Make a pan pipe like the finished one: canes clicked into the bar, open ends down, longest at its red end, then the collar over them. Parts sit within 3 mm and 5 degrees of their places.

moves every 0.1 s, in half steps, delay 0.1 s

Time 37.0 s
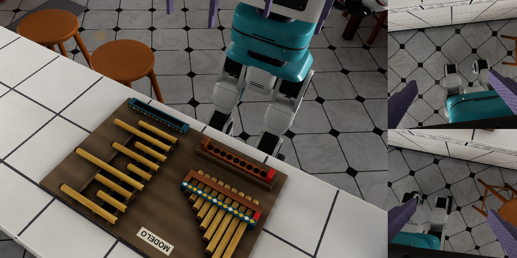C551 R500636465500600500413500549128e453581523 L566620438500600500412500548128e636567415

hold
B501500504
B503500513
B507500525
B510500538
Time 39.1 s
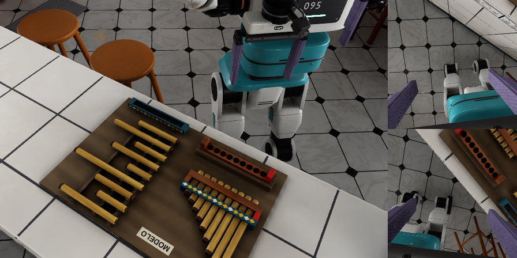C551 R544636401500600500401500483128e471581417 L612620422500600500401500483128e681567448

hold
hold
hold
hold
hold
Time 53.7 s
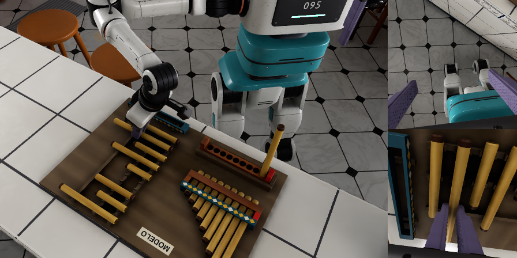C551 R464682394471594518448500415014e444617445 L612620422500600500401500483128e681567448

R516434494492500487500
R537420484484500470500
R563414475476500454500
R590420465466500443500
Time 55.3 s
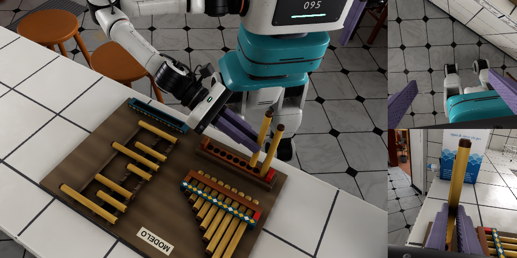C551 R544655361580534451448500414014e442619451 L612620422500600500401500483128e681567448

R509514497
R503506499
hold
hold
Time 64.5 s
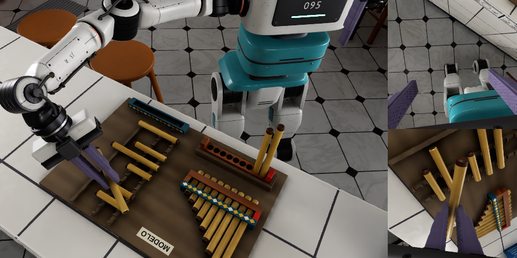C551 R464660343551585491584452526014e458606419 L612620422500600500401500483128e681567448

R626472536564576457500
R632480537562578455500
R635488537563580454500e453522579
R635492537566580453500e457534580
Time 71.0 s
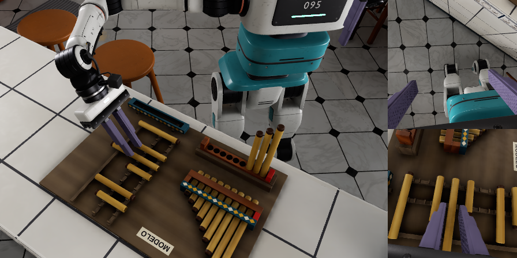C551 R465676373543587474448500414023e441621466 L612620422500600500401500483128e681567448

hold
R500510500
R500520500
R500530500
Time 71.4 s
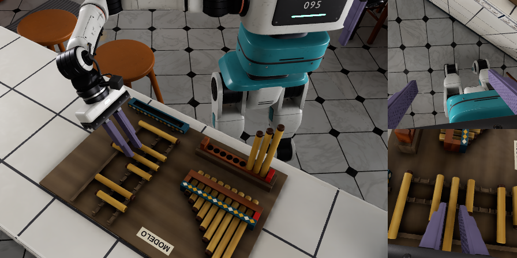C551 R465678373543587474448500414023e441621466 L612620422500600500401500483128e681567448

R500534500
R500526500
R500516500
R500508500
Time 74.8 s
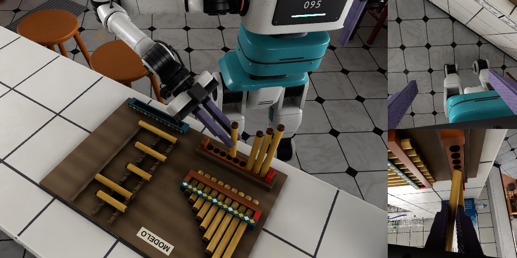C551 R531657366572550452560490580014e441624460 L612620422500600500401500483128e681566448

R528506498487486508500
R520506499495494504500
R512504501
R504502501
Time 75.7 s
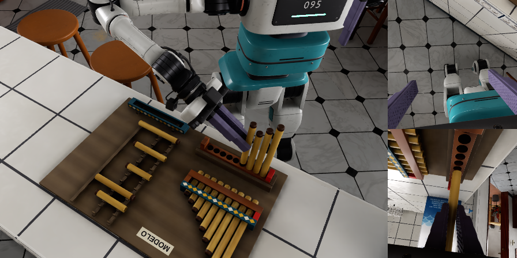C551 R537659366574550455552500586014e442621455 L612620422500600500401500483128e681566448

R500514500
R500522500
R500530500
R500536500
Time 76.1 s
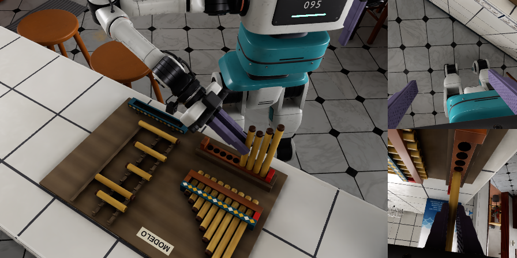C551 R537663366574550455552500586014e442621455 L612620422500600500401500483128e681566448

R500534500
R499532502
R497526501
R497528501
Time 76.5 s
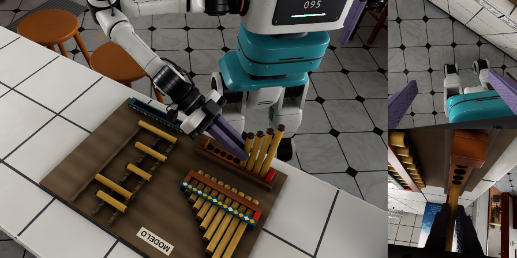C551 R537668366574549454552501585015e442621454 L612620422500600500401500483128e681566448

R498524499
R497514501
R497502501
R499496502
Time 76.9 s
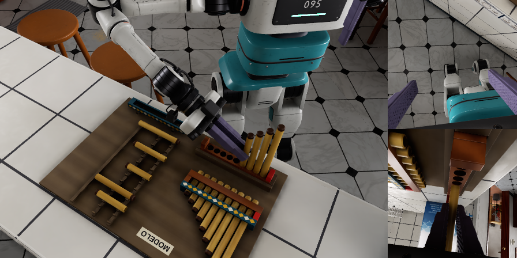C551 R538668365575548454552500585014e442621454 L612620422500600500401500483128e681567448

R499492502
R500492500
hold
hold
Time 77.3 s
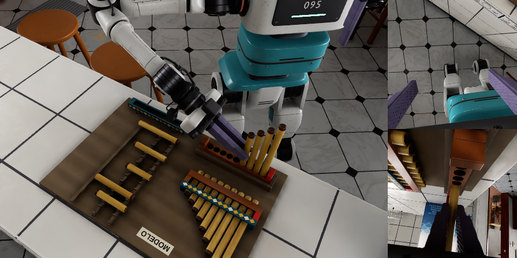C551 R538667366574550455552500586014e442621454 L612620422500600500401500483128e681566448

hold
R497504501
R497510501500500500510
R499510502500500500509
hold
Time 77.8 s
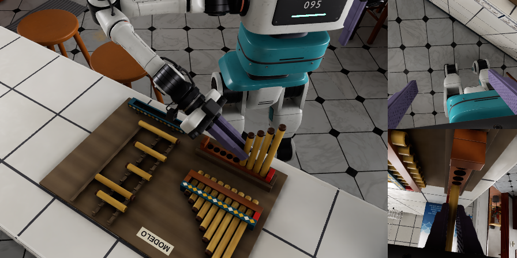C551 R537668365574550455552500586014e442621454 L612620422500600500401500483128e681566448

R500502500
R498498499
R492492504
R480484511
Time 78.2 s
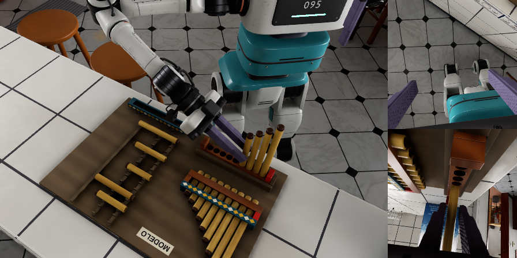C551 R537668366574550455552500586023e442621455 L612620422500600500401500483128e681566448

R468478519
R456476525502500504500e494514554
R445486530510500517500
R436502533518498530500
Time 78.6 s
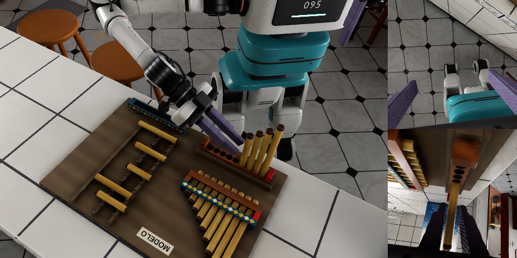C551 R529664370572553456552500585023e441624465 L612620422500600500401500483128e681567448

R421514538527498545500
R403522545535500558500
R391526549538502565500
R388530549538500568500
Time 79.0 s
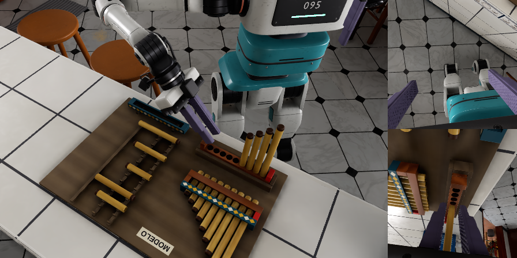C551 R511667380548582471552500586023e441622463 L612620422500600500401500483128e681567448

R391530549540500569500
R397528548540500569500
R410524543540500566500
R426520534538500565500
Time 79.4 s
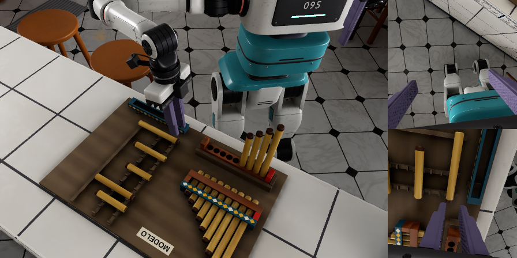C551 R488673391503600498552500586023e443617449 L612620422500600500401500483128e681567448

R444516525534500557500
R460512516525500544500e526486433
R476506510515500527500e516490463
R489504505506500512500e510492482
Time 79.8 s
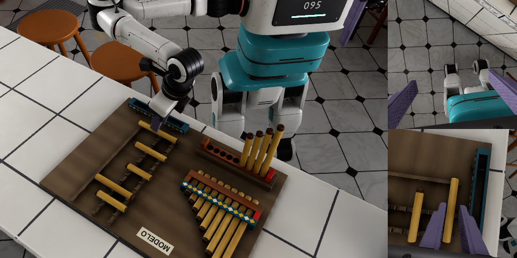C551 R477676396467592520552500585023e447614435 L612620422500600500401500483128e681566448

R498502503502500504500e506496492
Re502498497
hold
hold
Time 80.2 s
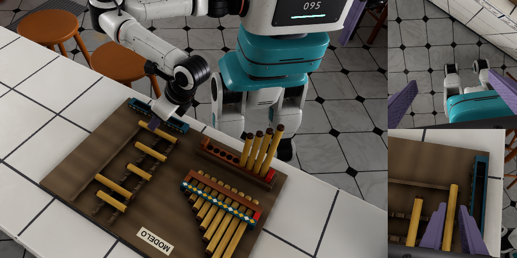C551 R476676396464591522552500585023e448614435 L612620422500600500401500483128e681567448

R500512500
R500522500
R500530500
R501534498
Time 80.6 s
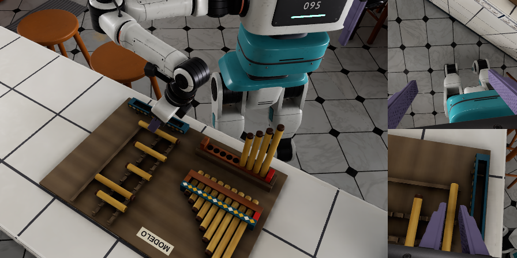C551 R476679396464591522552500585023e448615435 L612620422500600500401500483128e681567448

R501526498
R500516500
hold
R500502500
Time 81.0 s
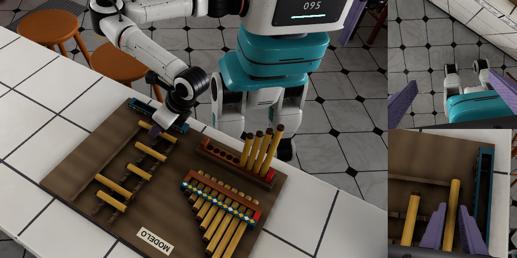C551 R476684396464591522552500585023e448616434 L612620422500600500401500483128e681567448

R500500500500500500477
hold
R500500500
hold
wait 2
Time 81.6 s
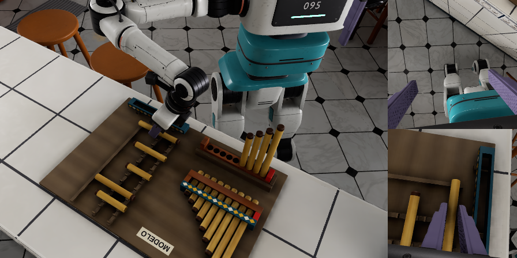C551 R476684396464591522552500585015e448616434 L612620422500600500401500483128e681567448

hold
hold
R500488500
R500474500
R504456498496500495500
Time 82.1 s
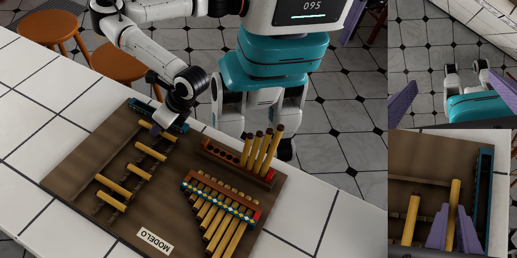C551 R476681396464591522552500585014e448615434 L612620422500600500401500483128e681567448

R512442494492500487500
R526436486483500471500
R544436479475500456500
R564440471468500441500
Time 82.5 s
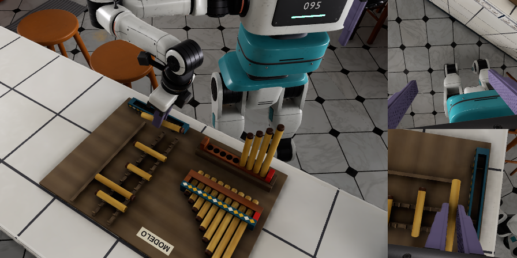C551 R482668393483598510552500585014e444615443 L612620422500600500401500483128e681567448

R579448462462500435500
R594460455462500432500
R604470450462500432500
R608482448462500432500
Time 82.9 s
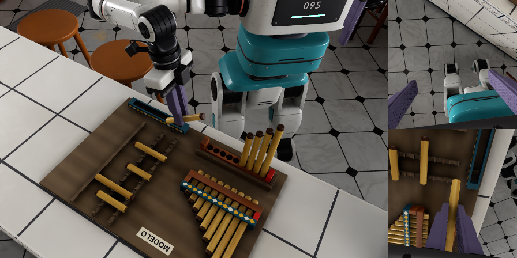C551 R502659384531593481552500585014e441619456 L612620422500600500401500483128e681567448

R606492449460500431500
R597500455460500434500e499532562
R586504460463500438500e500530546
R573510465469500450500
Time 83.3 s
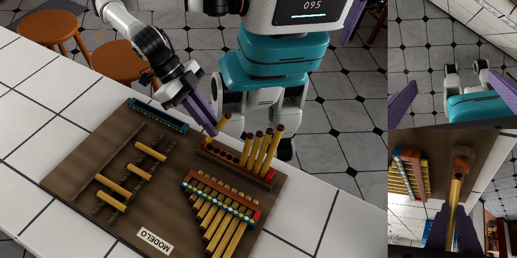C551 R523657373569559458551500586014e441625468 L612620422500600500401500483128e681567448

R556522471481502465500
R542524481491502482500
R530524489
R518520495
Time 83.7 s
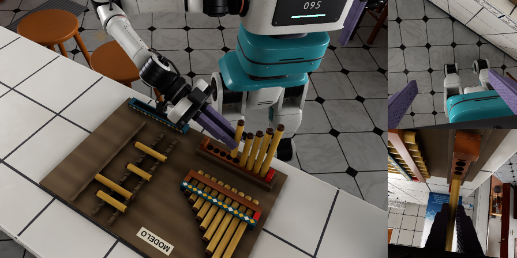C551 R532662368577542453552500585014e441625464 L612620422500600500401500483128e681567448

R507512497500500500500
hold
R500502500
hold
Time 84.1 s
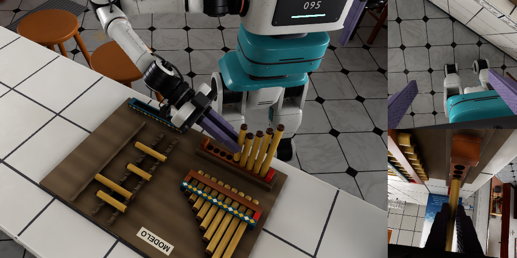C551 R533663368577542453552500585014e441624463 L612620422500600500401500483128e681567448

hold
R499506502
R499510502
R500512500
R502516501
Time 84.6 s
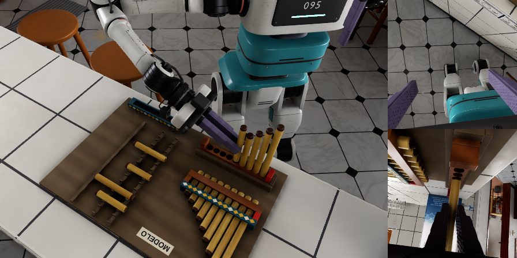C551 R533665368577542453552500585014e441624463 L612620422500600500401500483128e681567448

R500524500
R500530500
R500534500e500494490
R500536500e500490486
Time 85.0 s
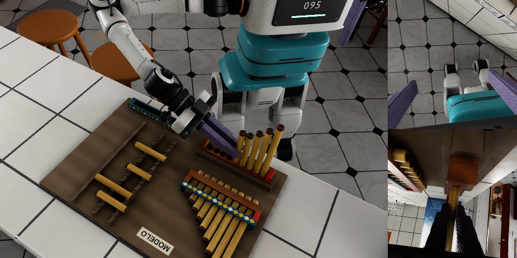C551 R533671368577542453552500585014e441624461 L612620422500600500401500483128e681567448

R500532500e500490486
R500526500
R497528501
R498524499
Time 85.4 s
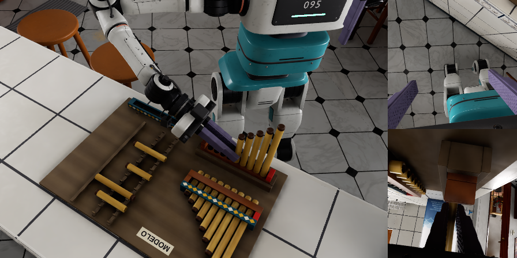C551 R533673368578540452552501585015e441623460 L612620422500600500401500483128e681567448

R497514501
R497502501
R497496501
R498492499
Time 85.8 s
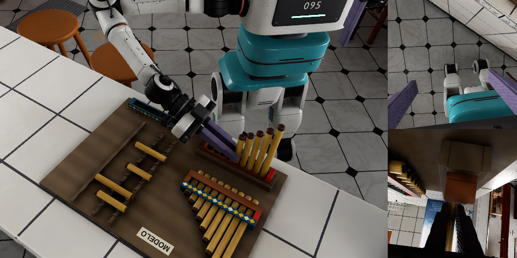C551 R533673368578542453552500585015e441622460 L612620422500600500401500483128e681567448

R500492500
hold
hold
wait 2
R499504502
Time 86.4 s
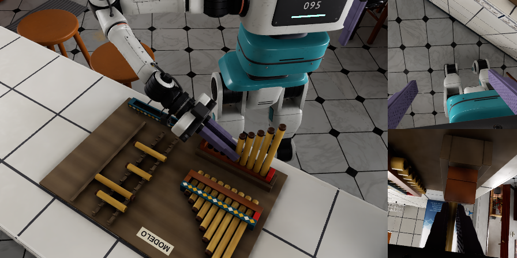C551 R533672368577542453552500585014e441622460 L612620422500600500401500483128e681567448

R499510502500500500510
R500510500500500500509
hold
hold
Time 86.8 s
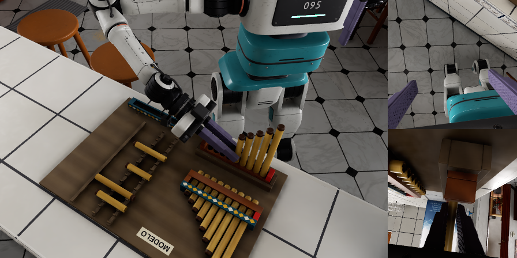C551 R533673368577542452552500585024e441622460 L612620422500600500401500483128e681567448

R497498501
R491492506
R480486511
R464480514
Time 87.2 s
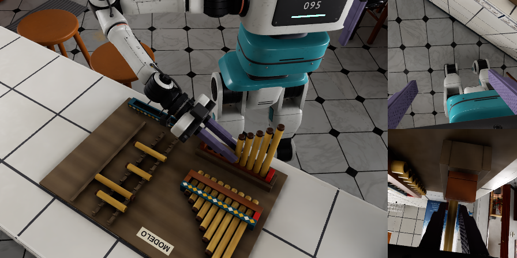C551 R532672369577542453552500585023e441623463 L612620422500600500401500483128e681567448

R449478511502498504500
R435486496509498516500
R422498480518498530500
R403510465529500546500
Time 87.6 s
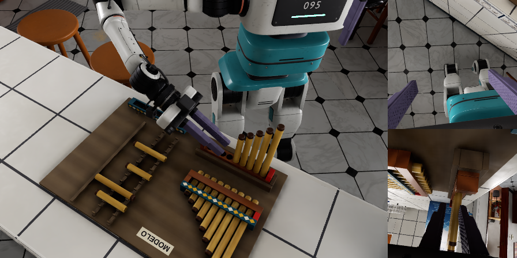C551 R519669370574550455552500586023e441622467 L612620422500600500401500483128e681567448

R384516454534500560500
R369518447538500565500
R364518443538502568500
R368518445538502568500
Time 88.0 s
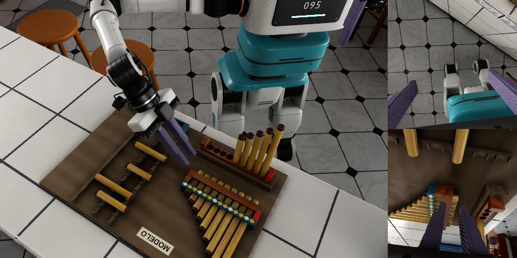C551 R493672360545586474551499586023e443617447 L612620422500600500401500483128e681567448

R374518450538500568500e555474370
R391516457538500568500e567468378
R410510465537500567500
R432506472531500558500
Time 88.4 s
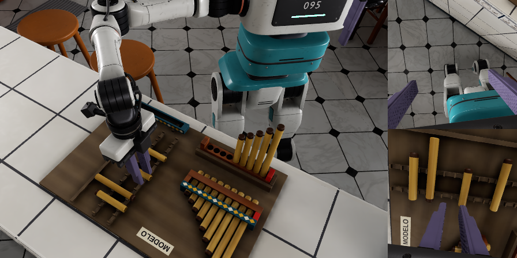C551 R468675351499600502552499585023e456612420 L612620422500600500401500483128e681567448

R453506480523498545500
R472504488514498529500
R486502495507498515500
hold
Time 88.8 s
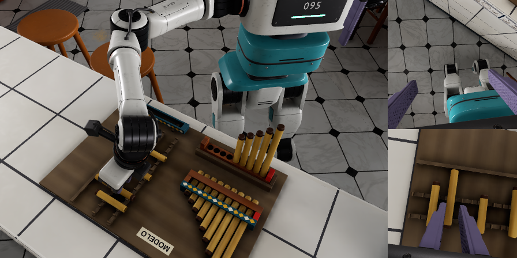C551 R459676348472594518552499585023e466611410 L612620422500600500401500483128e681567448

hold
R501500498499500502500
hold
hold
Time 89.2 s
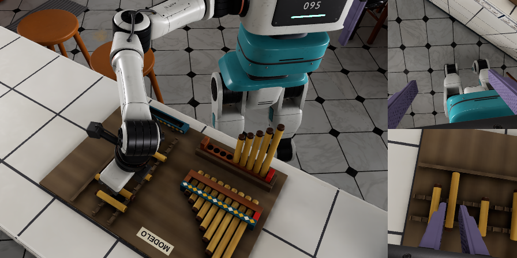C551 R458676348471594518552500585023e466611410 L612620422500600500401500483128e681567448

R500510500
R500522500
R500532500
R501534498
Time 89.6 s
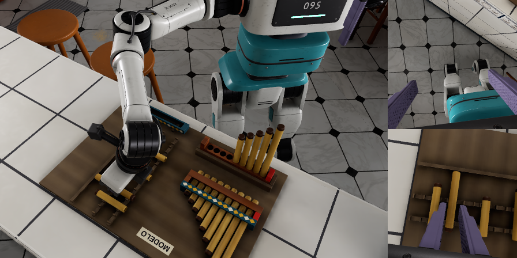C551 R458679348471594518552500585023e466613410 L612620422500600500401500483128e681567448

R501526498
R500516500
hold
R500502500
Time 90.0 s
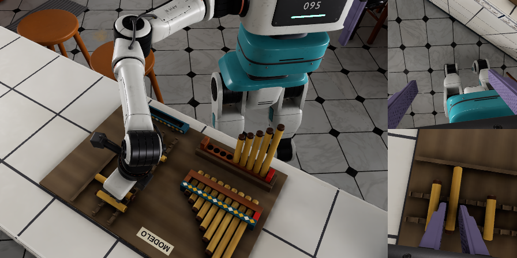C551 R458684347471594518552500585023e466614409 L612620422500600500401500483128e681567448

R500500500500500500477
hold
hold
hold
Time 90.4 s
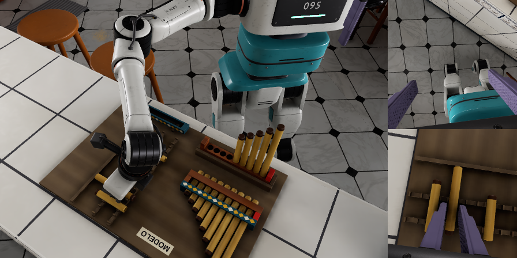C551 R458684348471594518552500585015e466614409 L612620422500600500401500483128e681567448

hold
hold
R500488500
R502474501498500499500
R506454502496500495500
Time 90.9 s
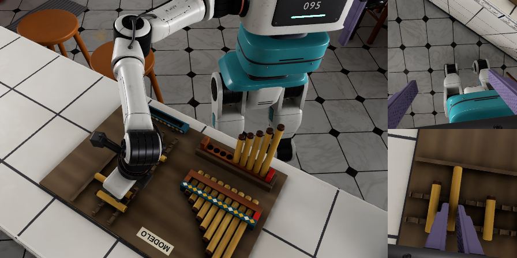C551 R459682348471594517552500586014e466613410 L612620422500600500401500483128e681567448

R514440505494500488500
R532430510484500470500
R554428517474500453500
R577432526468500441500
